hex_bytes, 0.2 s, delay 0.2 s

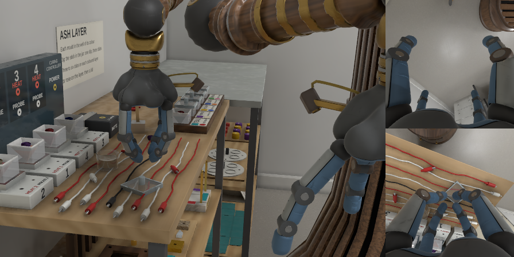R -91 326 951, 1 100 1, -59 1 -81, 26, tips 0 -23 179, 22 0 179, 0 23 179, -23 0 179. L 217 262 468, 0 100 1, 3 -1 100, 195, tips 0 110 179, 110 0 179, 0 -110 179, -110 0 179. Camera 399, 1 27 96, 100 -3 0

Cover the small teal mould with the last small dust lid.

80F833829800800800DDF8008008008008008008008008008008008008008047FD800800800000800800800800800800800800800800800800
